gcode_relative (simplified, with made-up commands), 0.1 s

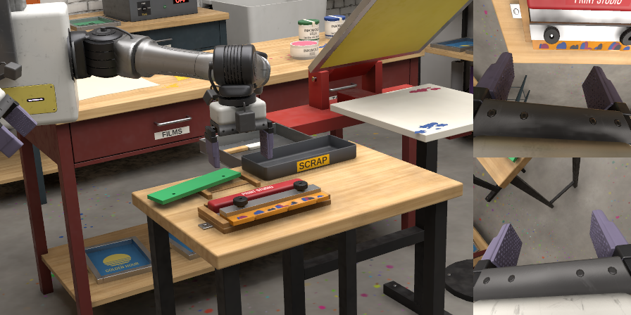R 492 57 198, 5 63 -77, 98 -19 -9, 94. L 580 464 144, 0 0 -100, -18 98 0, 94. Camera 1976 240 608, -94 15 -32, 17 98 -6

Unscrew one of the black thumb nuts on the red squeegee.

T2 G91 G1 X0.0 Y0.1 Z-3.4 A0.0 B0.0 C0.0 S54.0
